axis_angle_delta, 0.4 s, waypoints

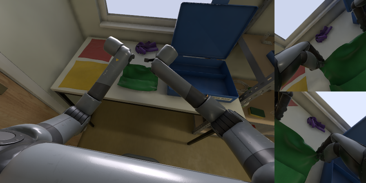R 667 -20 874, 6 1 -100, 100 6 6, 0, tips 16 37 124, 24 48 124, 6 49 125, -13 48 121. L 671 174 880, 5 0 -100, -100 7 -5, 0, tips 16 -38 124, 24 -50 125, 6 -49 125, -13 -47 121. Base. Head 10 56. Camera 120 12 1396, 55 10 -83, 17 -99 0

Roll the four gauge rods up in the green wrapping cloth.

right position: -2.2 0.0 1.9; rotation: 0.17 -0.99 0.01 0.7; thumb: 0.4 2.8 -1.2; index: -0.1 -1.5 -0.6; middle: 0.0 -0.8 -0.4; ring: 0.0 0.1 0.0
left position: -2.4 0.1 2.0; rotation: -0.06 -1.00 0.05 0.7; thumb: 0.4 -2.9 -1.3; index: -0.2 1.7 -0.7; middle: 0.0 0.9 -0.5; ring: 0.0 -0.1 0.0
base: 0.0 0.0 0.0
